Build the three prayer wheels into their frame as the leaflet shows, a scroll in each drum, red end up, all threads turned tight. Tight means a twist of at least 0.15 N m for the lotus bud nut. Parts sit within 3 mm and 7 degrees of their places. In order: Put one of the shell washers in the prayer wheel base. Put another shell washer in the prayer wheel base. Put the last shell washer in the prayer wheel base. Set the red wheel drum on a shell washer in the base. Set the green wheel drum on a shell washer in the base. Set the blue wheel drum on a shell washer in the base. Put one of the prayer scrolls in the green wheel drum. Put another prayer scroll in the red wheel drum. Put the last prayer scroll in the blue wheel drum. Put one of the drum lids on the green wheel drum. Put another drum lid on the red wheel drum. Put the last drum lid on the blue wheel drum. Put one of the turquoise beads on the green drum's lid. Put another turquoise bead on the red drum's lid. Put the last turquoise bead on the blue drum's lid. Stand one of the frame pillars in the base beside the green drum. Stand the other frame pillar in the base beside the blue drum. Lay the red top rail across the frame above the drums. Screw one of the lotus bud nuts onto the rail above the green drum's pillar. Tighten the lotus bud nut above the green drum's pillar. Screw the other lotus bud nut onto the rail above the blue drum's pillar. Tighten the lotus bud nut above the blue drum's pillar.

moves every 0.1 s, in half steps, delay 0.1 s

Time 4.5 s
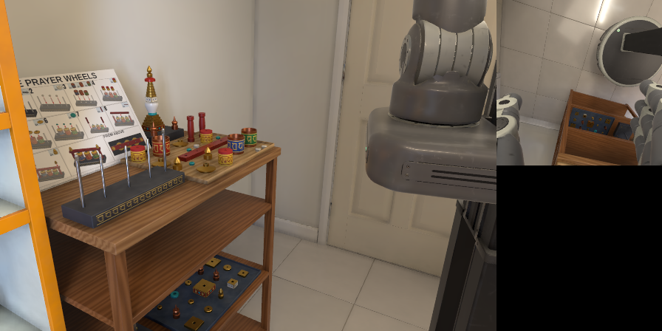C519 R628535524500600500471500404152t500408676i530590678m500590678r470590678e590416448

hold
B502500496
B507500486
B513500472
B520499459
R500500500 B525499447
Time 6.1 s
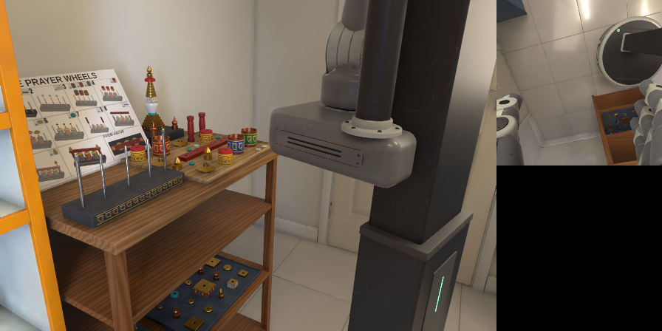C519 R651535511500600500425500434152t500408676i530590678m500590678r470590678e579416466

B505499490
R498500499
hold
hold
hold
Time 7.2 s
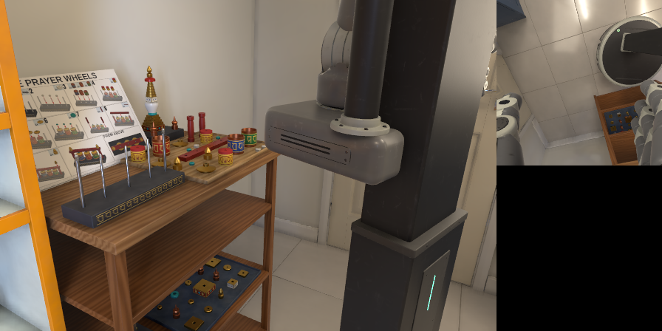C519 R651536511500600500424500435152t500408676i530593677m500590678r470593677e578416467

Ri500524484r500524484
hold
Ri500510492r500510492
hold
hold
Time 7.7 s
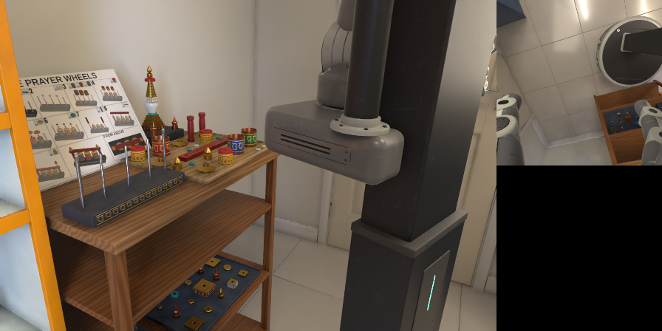C519 R651536510500600500424500435152t500407676i530623658m500590678r470623658e578416467

R488502504500496500500t500508500i500501499m500493500r500501499
R473504509500490500500t500512500m500488500
R451504516500480500500t500511500m500489500
R429508521500472500500t500509499m500490499
R413510527500464500500t500508499m500490499
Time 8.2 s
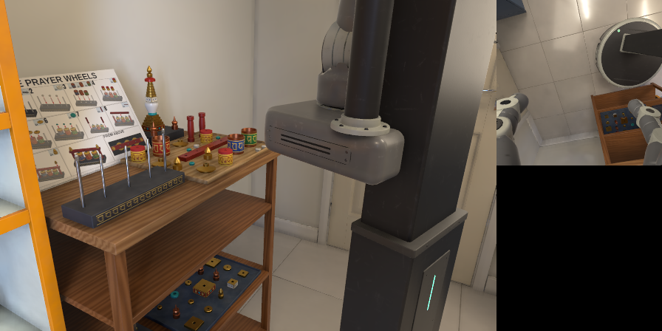C519 R645536512500600500430500429138t500418677i530624657m500579679r470624657e576415466

R401512531500460500500t500507500m500489500
R398512532500458500500t500507500m500488500
R398512532500458500500t500507500m500488500
R398510532499460502500t500507500m500488500
R397510533499460502500t500508500m500488500
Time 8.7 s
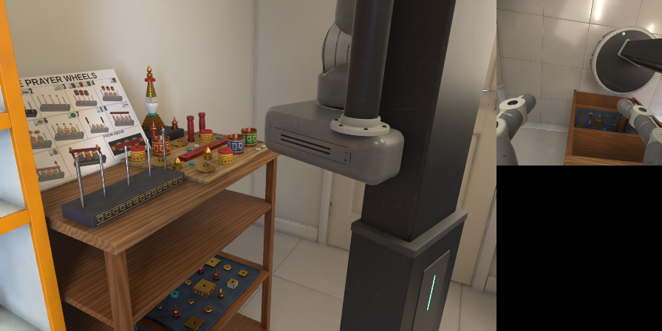C519 R616540522501600500465500406108t500429676i530624657m500560678r470624657e565411460

R397512533501458503500t500508499m500488500
R398514532501458503500t500509499m500488495
R398512532500460500500t500509500m500488490
R398512532500460500500t500510500m500487483
R398512532501458503500t500510500m500488487
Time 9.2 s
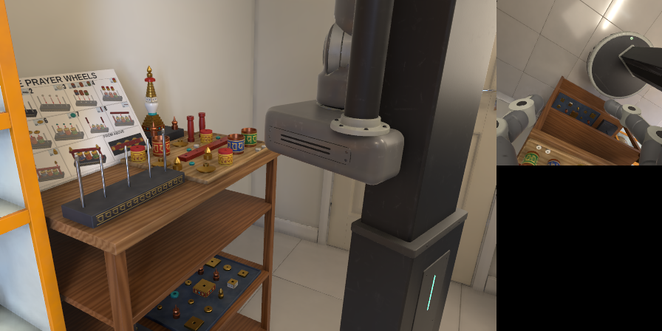C519 R588543530501600500504500400077t500440676i530624657m500541671r470624657e559411460

R398512532501458503500t500510500m500496493
R398512532501458503500t500511493m500497498
R397512533501460503500t500512488m500498499
R399512534502460501500t500512484
R400512533502458501500t500512488e496508536
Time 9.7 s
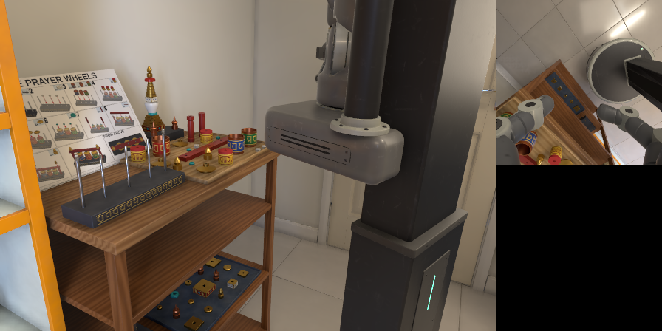C519 R559547539500600500543500410051t500458668i530624657m500532660r470624657e556412466

R398512532500458500500t500507499i500498502m500493498r500498502e498510539
R400510533499460502500t500496504i500501500m500499500r500501500
R398512532501460503500t500498499
R398512532501458503500t500500496
R398512532502458501500t500503495
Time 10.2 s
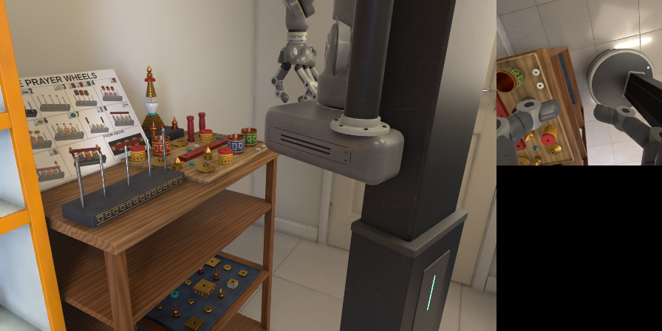C519 R534550547501600499572499431042t500463663i530625657m500529660r470625657e554415476

R400512533502460501500t500503498m500501500
R409510529502464501500t500504499i500499501m500492497r500499501
R423508523501468503500t500501500i500501499m500501500r500501499
R446506517501478503500t500501500
R467504510502488501500
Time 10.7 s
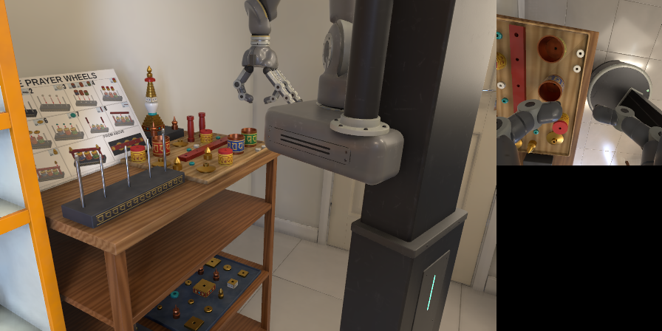C519 R506553556500600499593500464037t500467658i530623658m500527659r470623658e547422491

R485502505502494501500
Ri500502498r500502498
hold
hold
R490504501501496498500t500505500i500502498m500496500r500502498
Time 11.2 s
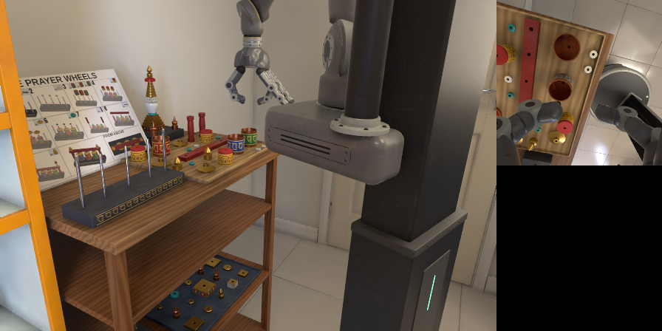C519 R503553557500600500595500467040t500467658i530623659m500531660r470623659e546423492

R478512505502488497500t500506500m500495500
R457524510503478495500m500495500e481520528
R440532516507470493500t500504500m500496500e469528537
R424542517510462492500m500497500
R414548518511456490500t500501498i500501499m500494498r500501499
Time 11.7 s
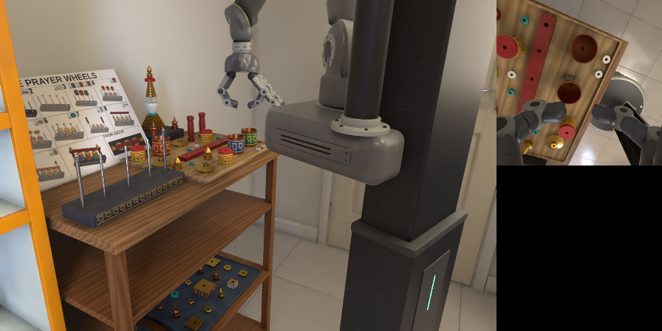C519 R492559560504600504599496486029t500473658i530622659m500525660r470622659e539429500

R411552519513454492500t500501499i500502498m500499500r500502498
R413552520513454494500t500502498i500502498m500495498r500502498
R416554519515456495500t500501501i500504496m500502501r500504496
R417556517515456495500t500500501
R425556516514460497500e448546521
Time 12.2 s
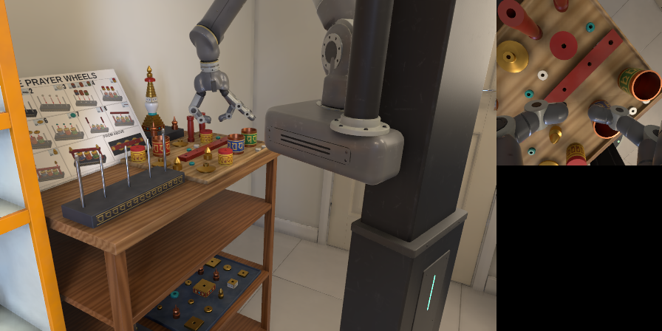C519 R469574565507598517595488528024t500475657i530621660m500522659r470621660e521442508

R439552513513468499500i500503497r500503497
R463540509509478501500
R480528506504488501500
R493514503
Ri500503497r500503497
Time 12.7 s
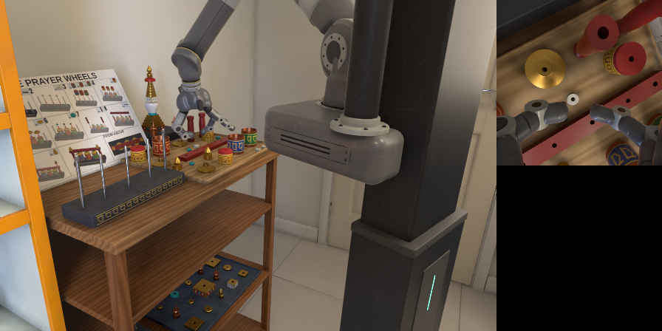C519 R457585567504597525586484548026t500474658i530620661m500523660r470620661e513450512

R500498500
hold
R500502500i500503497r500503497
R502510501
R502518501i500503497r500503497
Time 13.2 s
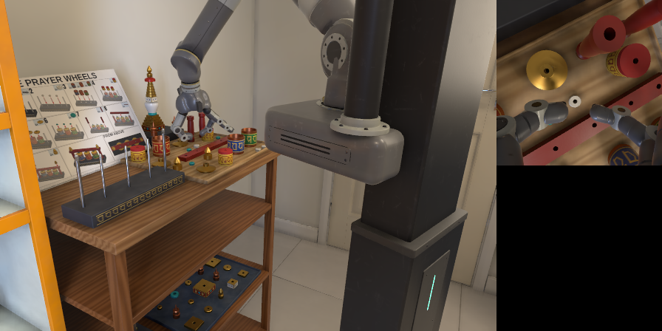C519 R456586568503597526586484548026t500474658i530619662m500523660r470619662e513450512

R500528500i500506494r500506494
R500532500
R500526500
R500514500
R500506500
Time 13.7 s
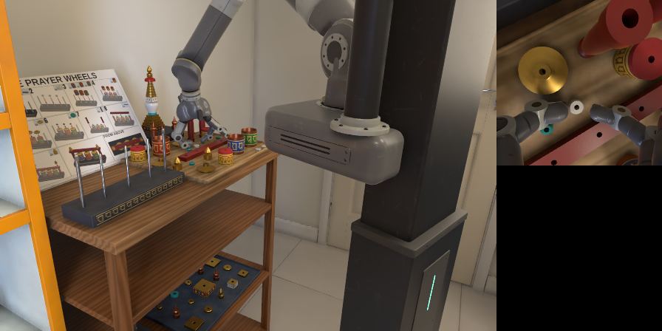C519 R457593568504597525586484548026t500474658i530619662m500523660r470619662e511454513

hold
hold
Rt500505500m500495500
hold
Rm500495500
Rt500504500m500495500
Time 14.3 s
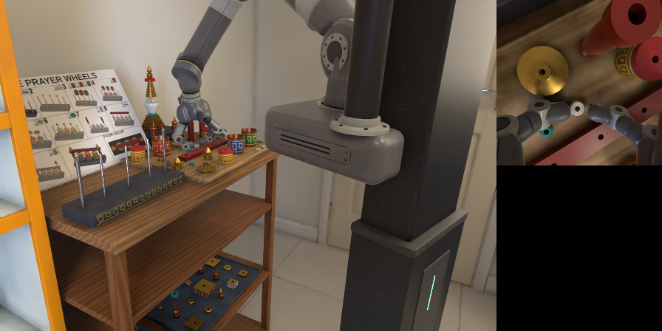C519 R457593568503597526586484548017t500478658i530619662m500519660r470619662e511454513

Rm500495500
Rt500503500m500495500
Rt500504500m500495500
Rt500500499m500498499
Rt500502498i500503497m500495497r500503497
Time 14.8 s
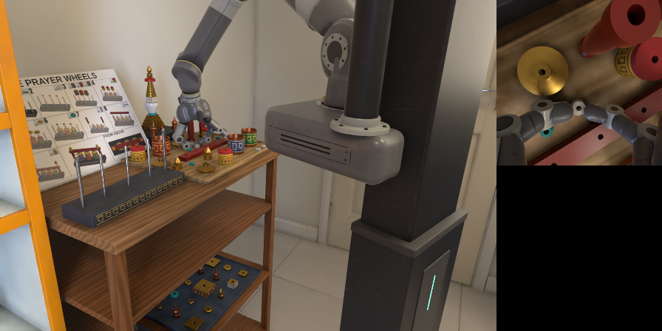C519 R457593568503597526586484548012t500480659i530619662m500516661r470619662e511454513

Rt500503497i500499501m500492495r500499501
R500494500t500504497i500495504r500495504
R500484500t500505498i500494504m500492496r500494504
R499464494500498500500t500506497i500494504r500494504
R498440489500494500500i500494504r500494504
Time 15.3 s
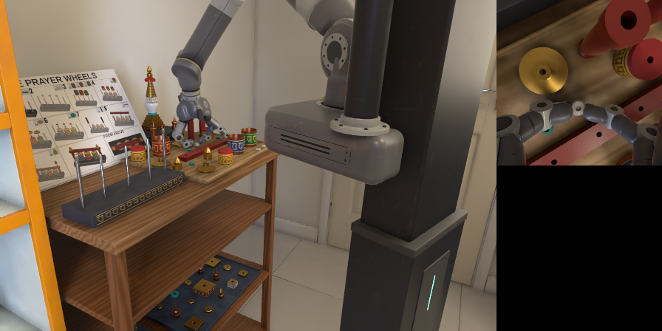C519 R457591568503597526586484548012t500480658i530612667m500515660r470612667e511453513

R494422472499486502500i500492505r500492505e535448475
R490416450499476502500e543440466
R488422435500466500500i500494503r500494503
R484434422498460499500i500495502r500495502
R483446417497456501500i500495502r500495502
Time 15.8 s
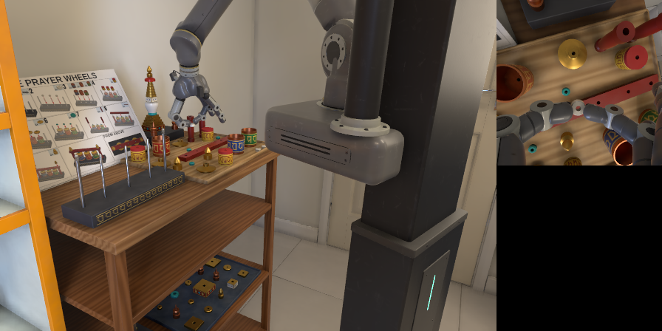C519 R453568553496597526571485569012t500480658i530602673m500515660r470602673e522435501

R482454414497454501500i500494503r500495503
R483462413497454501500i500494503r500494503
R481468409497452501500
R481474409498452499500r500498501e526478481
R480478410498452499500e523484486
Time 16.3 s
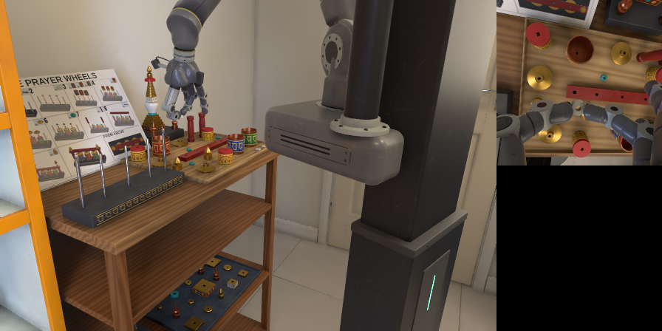C519 R448558528485597521534485593012t500480658i530595676m500515660r470595676e529426492

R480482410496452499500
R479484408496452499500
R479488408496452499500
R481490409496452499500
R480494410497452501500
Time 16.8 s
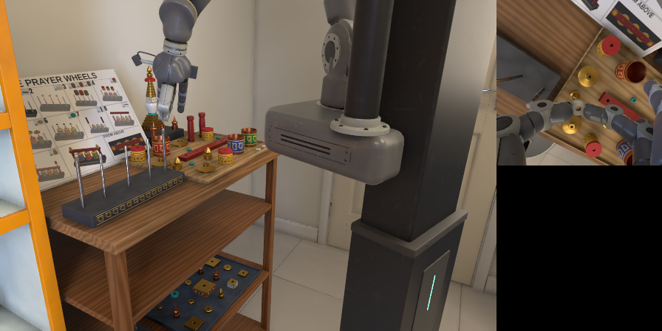C519 R443554503478597510488487598012t500480658i530595677m500515660r470596676e533423488

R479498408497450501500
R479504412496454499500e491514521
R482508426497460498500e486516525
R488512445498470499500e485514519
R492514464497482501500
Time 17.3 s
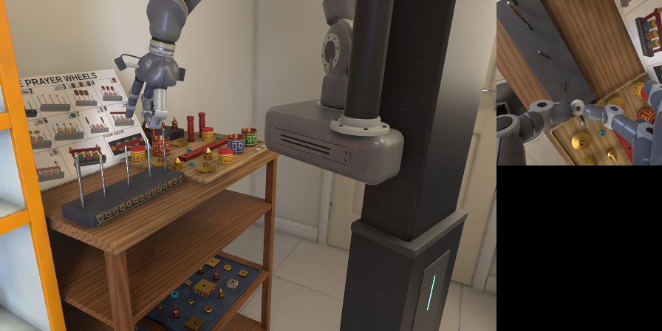C519 R438554482477597500452488587012t500480658i530595677m500515660r470596676e531424490

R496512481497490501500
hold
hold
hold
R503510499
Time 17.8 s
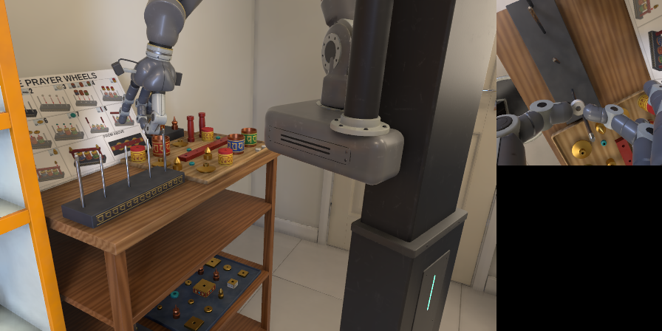C519 R437556478477597498447489584012t500480658i530595677m500515660r470596676e529426492

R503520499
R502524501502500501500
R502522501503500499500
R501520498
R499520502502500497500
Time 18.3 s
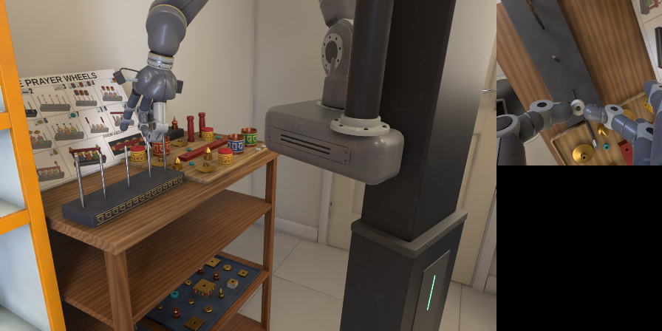C519 R438562478477597499447489584011t500481658i530595677m500515660r470596676e525428493

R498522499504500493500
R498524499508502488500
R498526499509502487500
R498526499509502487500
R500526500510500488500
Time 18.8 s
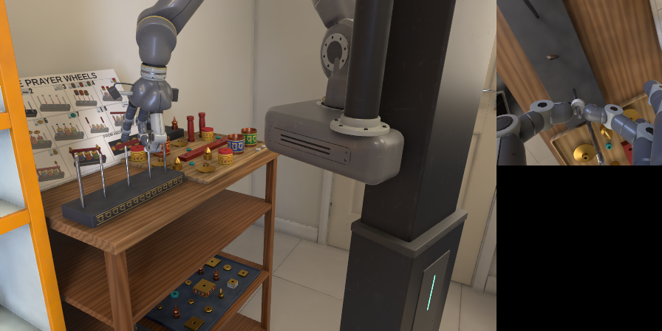C519 R438569478487599505447489584011t500481658i530595677m500515660r470596676e515431491

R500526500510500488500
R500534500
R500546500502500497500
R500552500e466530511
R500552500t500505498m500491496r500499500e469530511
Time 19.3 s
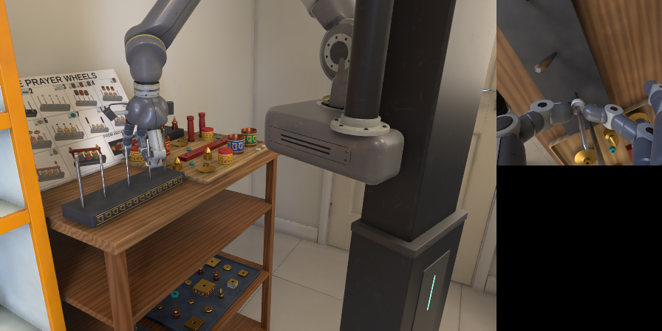C519 R438580478494599509446489583011t500481658i530595677m500515660r470596676e504437491

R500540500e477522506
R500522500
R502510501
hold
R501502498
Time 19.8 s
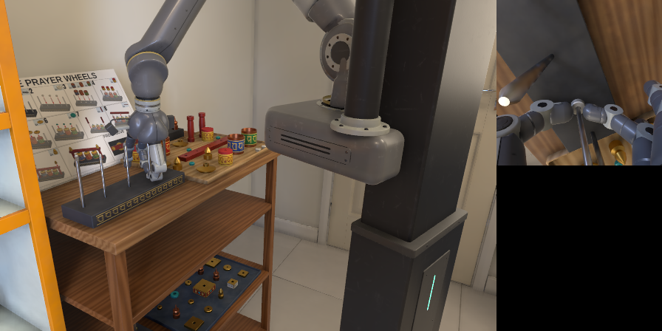C519 R438586479493599509446489583011t500481658i530595677m500515661r470595676e501441492

hold
Rt500503498m500493496
Rt500501500m500498499
R500502500500498500500t500499500m500501500
R500502500500496500500t500497500m500502500
R500498500500496500500t500496500m500504500
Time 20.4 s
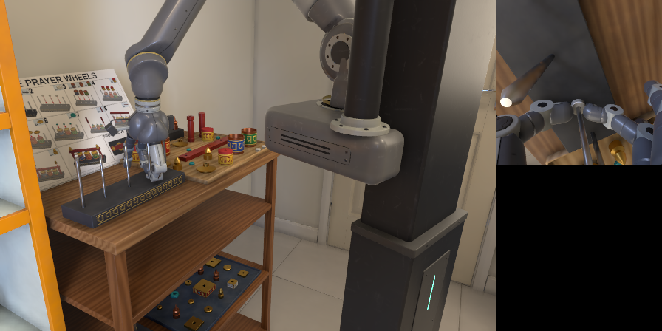C519 R437586479493599509445488583012t500480658i530595677m500516660r470595676e501441492

R500484500t500495500m500505500
R500466500t500495500i500515492m500507500r500515492
R503436499t500497500i500519489r500520489
R503408499i500519489r500520488
R508390505500502500500i500516489r500516489e570446481
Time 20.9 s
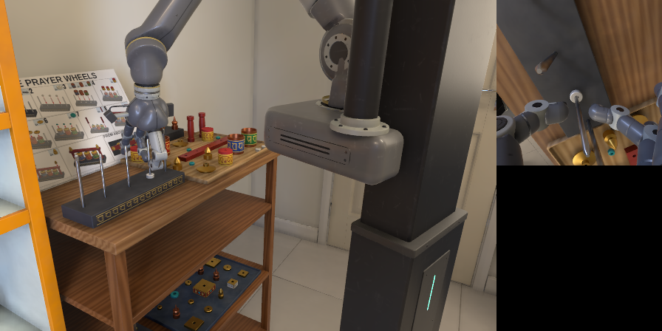C519 R438573479493599510444488582025t500475658i530612667m500523661r470612667e509433489

R520386510500506500500i500512491r500511491e579444475
R547404523501516498500i500508493r500508494e586444463
R574430536501524498500r500504496
R591458550500532500500r500502498
R599482557500536500500i500503497r500501499
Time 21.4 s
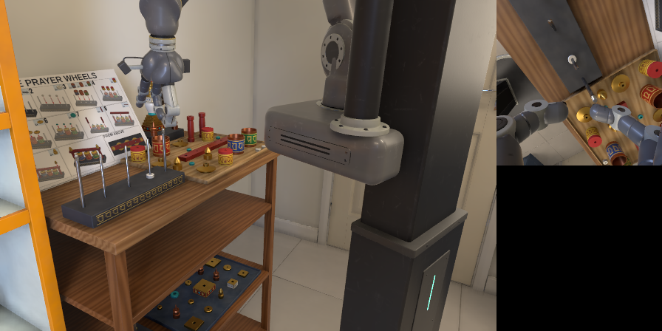C519 R453550487494599512459486590026t500474658i530622660m500524661r470622660e533418477

R599502564501536498500r500503497
R597516568501536498500i500504496r500505496
R590524571501536498500
R584528576503536499500r500503497e520500510
R579534580503536499500i500503497
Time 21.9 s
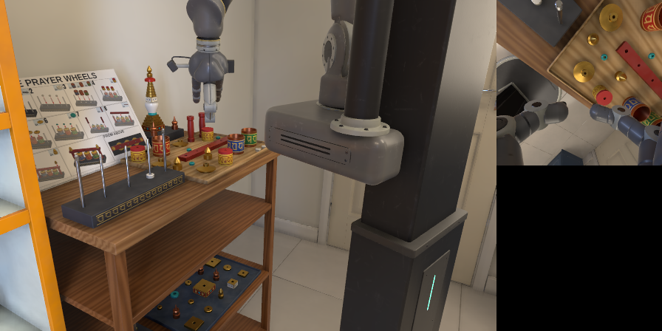C519 R478555506498599515493485599026t500474658i530622660m500524661r470625657e543414471

R576538585504534498500
R569542588504534498500
R562544588503534499500
R557548592504534498500
R552548596504532498500i500503497e499536571
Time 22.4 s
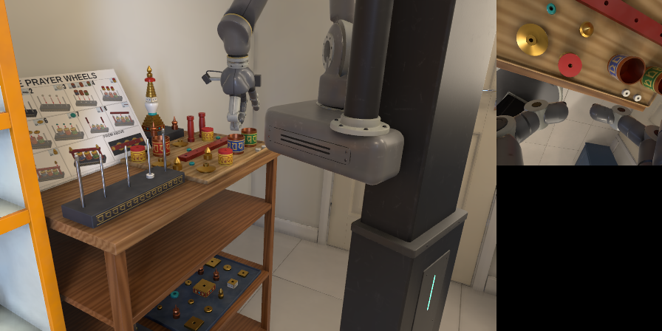C519 R496565528503599515522484596026t500474658i530621660m500524661r470625656e544418482

R546552597504532498500e500542574
R544554598506532499500e493546572
R536554591506528499500i500503497
R529550576504524498500
R517540551503516499500
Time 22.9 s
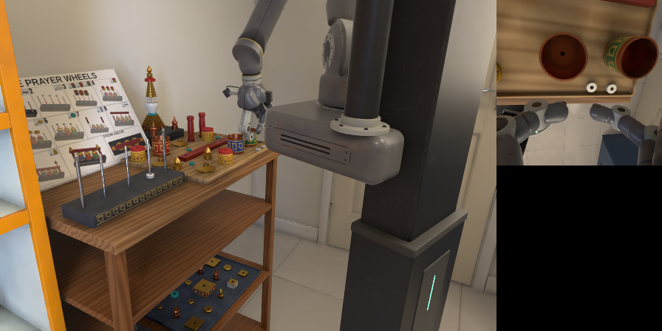C519 R509581555510598515551482584026t500474658i530619662m500524661r470625656e543432506

R507528529503508499500i500503497
R501512513
R501502503503500499500i500503497
Ri500503497
R498500499
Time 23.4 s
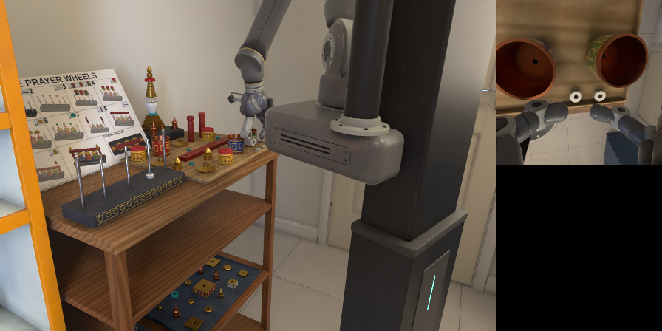C519 R510585559511598516554481582026t500474658i530617664m500524661r470625656e542435509

R498502499
R500510500
R500520500i500506495
R500528500
R500532500
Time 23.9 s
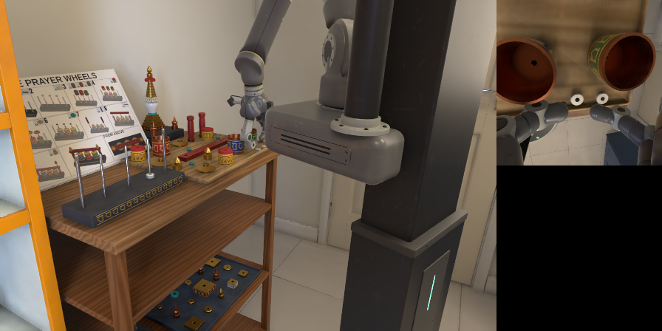C519 R510589559511598516554481582026t500474658i530617663m500524661r470625656e540437511

R500526500i500505496
R502516501i500505496
R500506500i500505496
Ri500504496
hold
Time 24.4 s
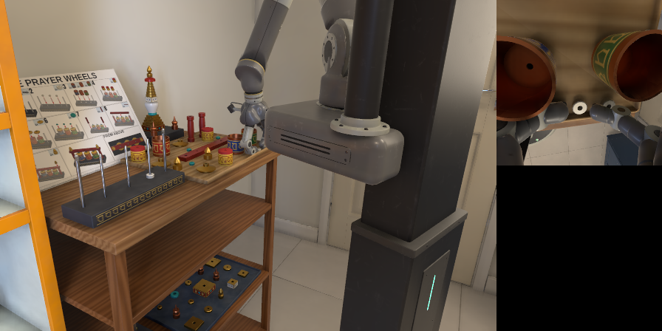C519 R510593559511598516554481582026t500474658i530622659m500524661r470625656e538440513

hold
Rt500505500m500494499
hold
hold
Rt500503500m500495500
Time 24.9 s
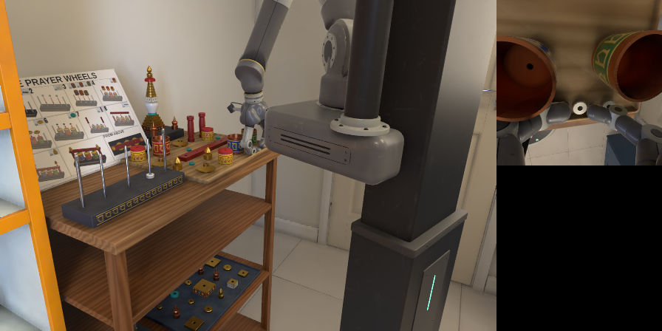C519 R510593559511598516554481582017t500478658i530624657m500518660r470625656e538440513

Rt500503500m500495500
Rt500503500m500495500
Rt500504500m500495500
Rt500500499m500498498r500499501
Rt500502498i500496504m500495497r500495504
